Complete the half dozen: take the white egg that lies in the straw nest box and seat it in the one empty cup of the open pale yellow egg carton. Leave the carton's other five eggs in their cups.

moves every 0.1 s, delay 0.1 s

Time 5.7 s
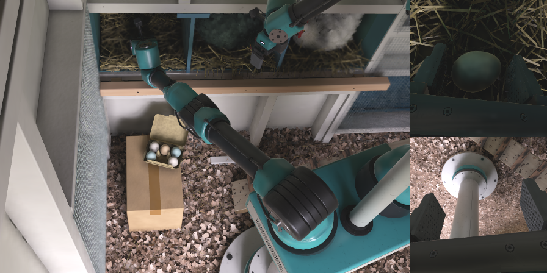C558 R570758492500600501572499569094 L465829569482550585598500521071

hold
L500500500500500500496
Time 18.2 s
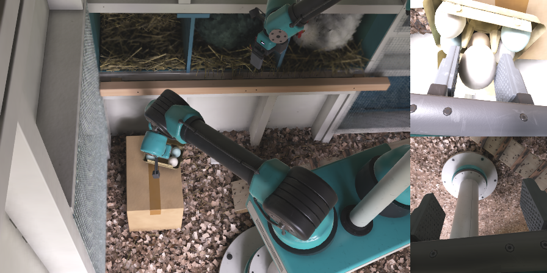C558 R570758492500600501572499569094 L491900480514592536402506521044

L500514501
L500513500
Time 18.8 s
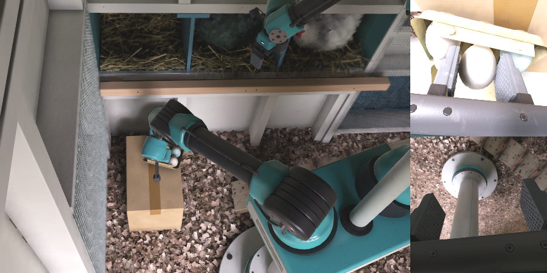C558 R570758492500600501572499569094 L491909480514592537402507520044

L500503500
hold
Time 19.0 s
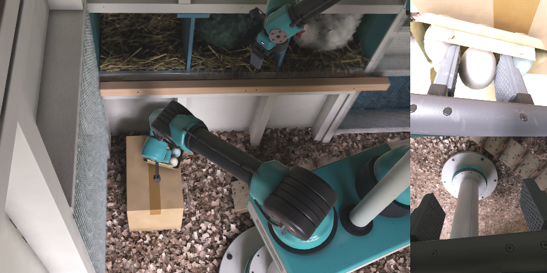C558 R570758492500600501572499569094 L491910480514592537402507520044

hold
L500500500500500500510
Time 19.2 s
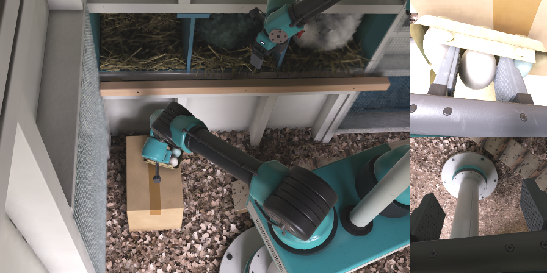C558 R570758492500600501572499569094 L491910480514592537402507520044

L500500500500500500506
hold
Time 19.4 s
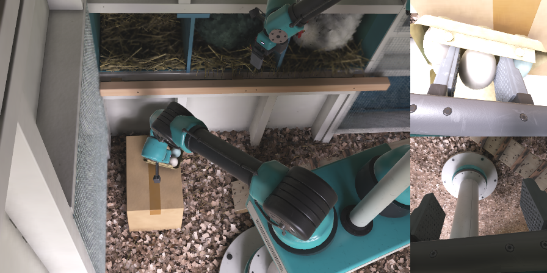C558 R570758492500600501572499569094 L491910480514592537402506520044

hold
L500499500
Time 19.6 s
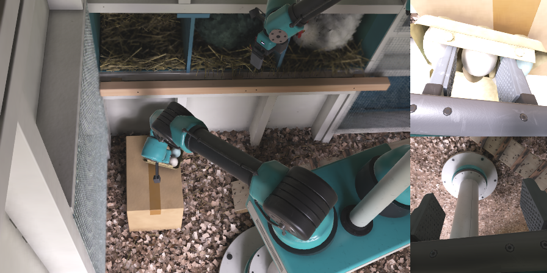C558 R570758492500600501572499569094 L491910480514592537402507520050

L500493499
L499486498500500500513
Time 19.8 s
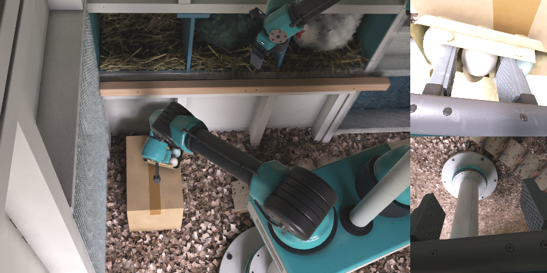C558 R570758492500600501572499569094 L491910480514592537402507520050

L498479498
L498474497500500500533
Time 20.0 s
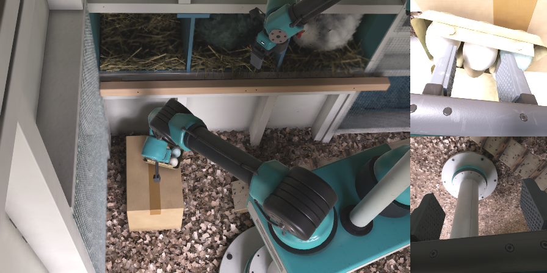C558 R570758492500600501572499569094 L491907480514592537402506520052

L496466498
L493462499500500500524
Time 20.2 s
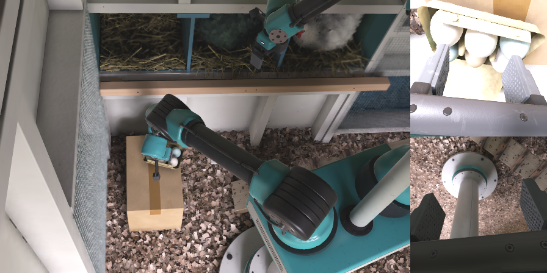C558 R570758492500600501572499569094 L490902479513592537402506520070

L489462503
L488466506
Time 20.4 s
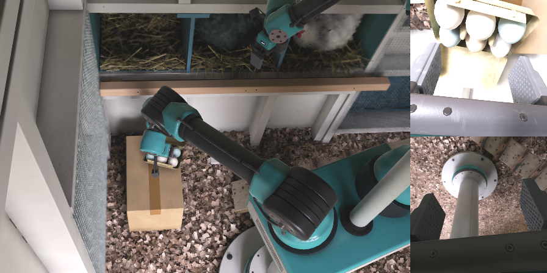C558 R570758492500600501572499569094 L489893479513592537402506520088

L486471510
L486479512
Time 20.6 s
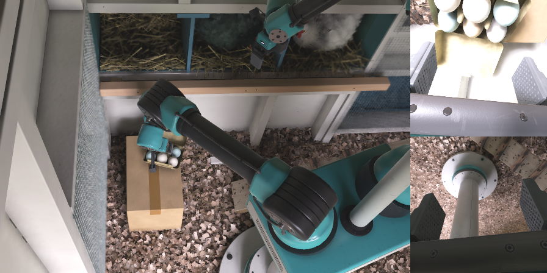C558 R570758492500600501572499569094 L486886481513592537402506520094

L486483513
L488488510
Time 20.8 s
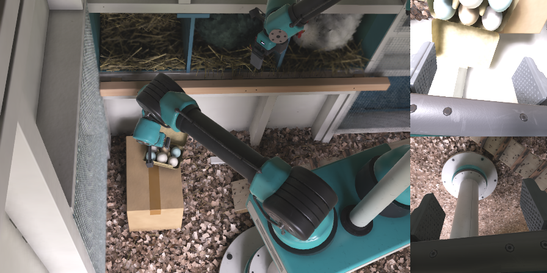C558 R570758492500600501572499569094 L483881483513592537402506520094

L493494506
hold
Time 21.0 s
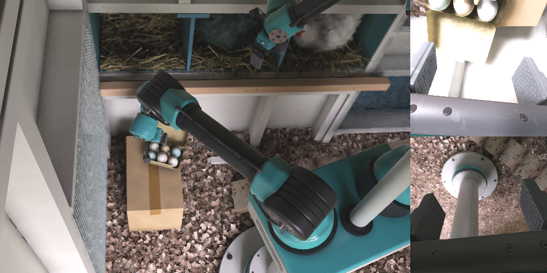C558 R570758492500600501572499569094 L481878485513592537402506520094

L500500500
hold
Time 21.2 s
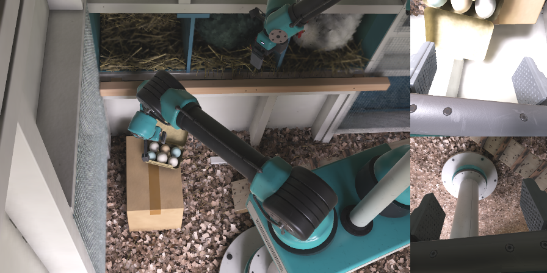C558 R570758492500600501572499569094 L480878486513592537402506520094

hold
hold
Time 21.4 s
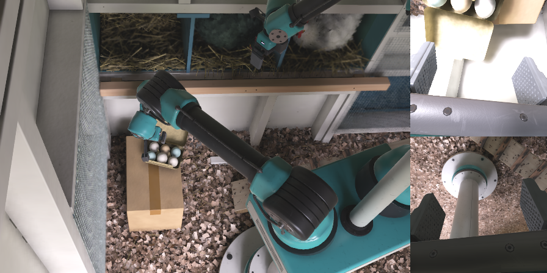C558 R570758492500600501572499569094 L480877486513592537402506520094

hold
hold
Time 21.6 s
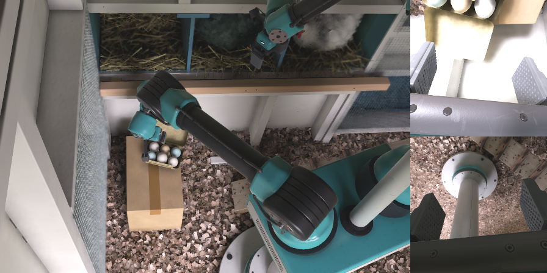C558 R570758492500600501572499569094 L480877486513592537402506520094

hold
hold
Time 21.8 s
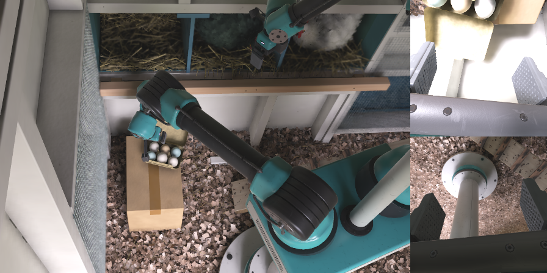C558 R570758492500600501572499569094 L480877486513592537402506520094

done
